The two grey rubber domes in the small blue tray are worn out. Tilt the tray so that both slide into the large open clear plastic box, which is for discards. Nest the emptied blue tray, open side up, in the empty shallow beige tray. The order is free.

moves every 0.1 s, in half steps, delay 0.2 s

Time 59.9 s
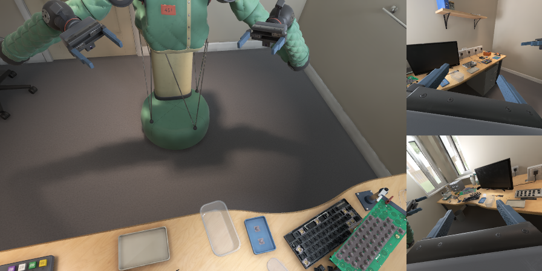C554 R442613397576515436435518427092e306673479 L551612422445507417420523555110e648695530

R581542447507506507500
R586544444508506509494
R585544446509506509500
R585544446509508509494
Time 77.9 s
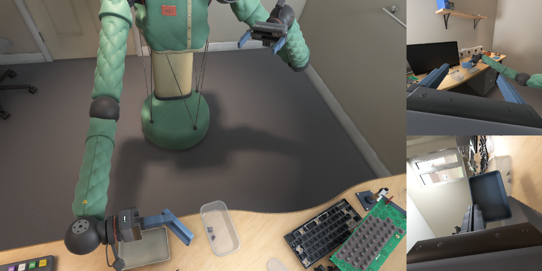C554 R489667301596511526492599488002e416681410 L552613423445507417420523555110e648695529

R462500500465482510500
R464502500463482510500
R463504498463482510500
R465508499465482510500
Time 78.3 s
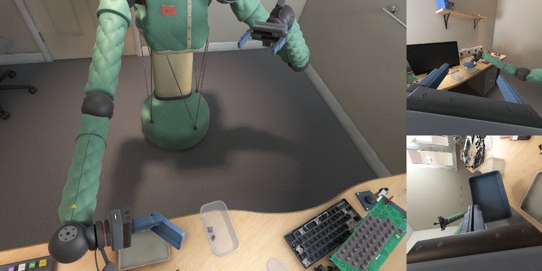C554 R482667300590525534489592462002e413671406 L552613423445507417420523555110e648695529

R465510497465482508500
R465514497463480508500
R467518499465480510500
R467522499465482510500
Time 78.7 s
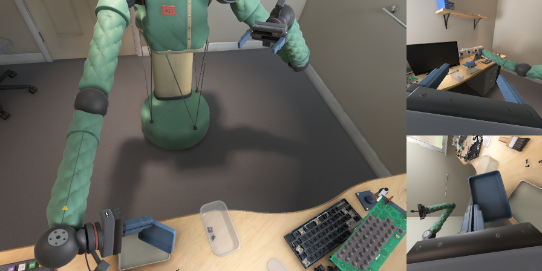C554 R475670299584540538490578439002e410663403 L552613423445507417420523555110e648695529

R467524497463482510500
R469528497463482510500e505480493
R473530498463482510500
R475532498465482508500
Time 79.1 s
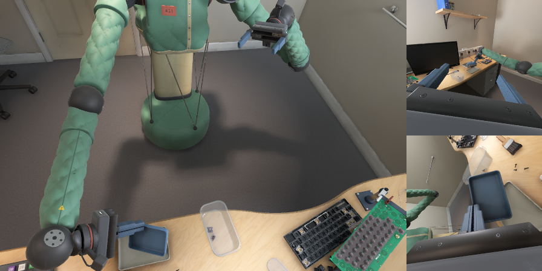C554 R469676298575555536495560420002e407661403 L552613423445507417420523555110e648695530

R475532496465480508500
R477532496465482510500
R481532497463482510500
R483534497463482508500
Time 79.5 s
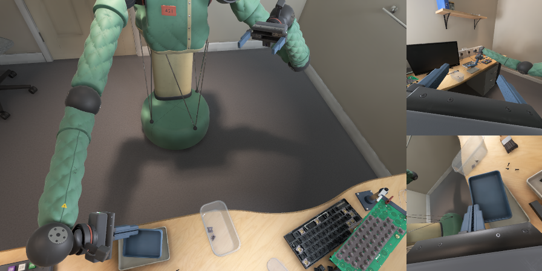C554 R465683297567568530503538408002e403663404 L552613423445507417420523555110e648695530

R485534496465482508500
R487532496465482508500
R489528498465482510500
R491526497473486506500
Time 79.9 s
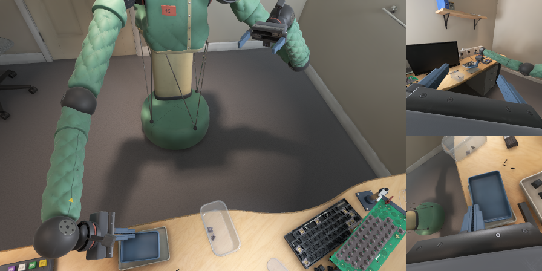C554 R462690295559578519514513402002e398667406 L552613423445507417420523555110e648695530

R496522499482490503500
R496512501492496501500
hold
hold
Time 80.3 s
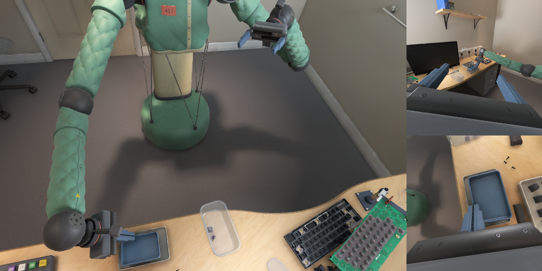C554 R461695295555583512521500402002e394670408 L552613423445507417420523555110e648695530

hold
hold
hold
R498498502
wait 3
R505504503
R511512506
R511518506e528510500
